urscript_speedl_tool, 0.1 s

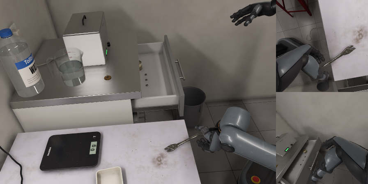R 427 470 1041, -82 54 -20, -12 18 98, 96, tips 17 -13 122, 29 106 124, 6 107 125, -18 107 121. L 182 733 606, -42 47 78, -22 -89 41, 38, tips 17 -15 124, 26 -69 125, 6 -71 125, -15 -71 121. Camera 768, -5 63 77, 100 8 0

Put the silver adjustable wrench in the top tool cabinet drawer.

speedl(in_tool([0.000, 0.000, 0.000, 0.00, 0.00, 0.00]), a=5) # right
rq_move(0) # right
set_thumb([0.000, 0.000, 0.000]) # right
set_index([0.000, 0.000, 0.000]) # right
set_middle([0.000, 0.000, 0.000]) # right
set_ring([0.000, 0.000, 0.000]) # right
speedl(in_tool([-0.001, -0.040, 0.052, -0.39, 0.00, -0.02]), a=5) # left
rq_move(179) # left
set_thumb([0.000, 0.000, 0.000]) # left
set_index([-0.002, 0.018, -0.005]) # left
set_middle([0.000, 0.000, 0.000]) # left
set_ring([0.000, 0.000, 0.000]) # left
